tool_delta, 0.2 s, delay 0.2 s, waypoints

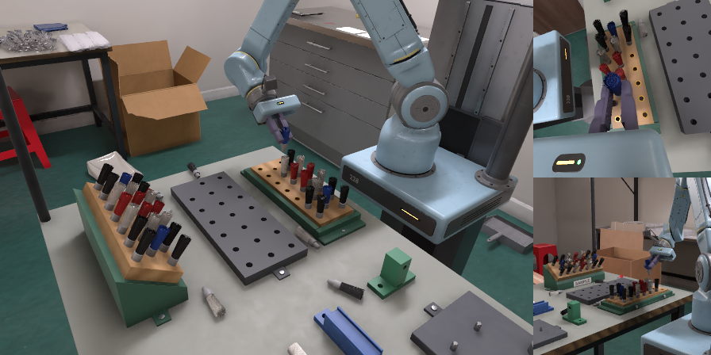R 44 378 772, 44 59 -68, -85 2 -52, 13. Base. Camera 1307, 2 53 85, 100 -3 0

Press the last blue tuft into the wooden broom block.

R441502503503519492487 B500500500
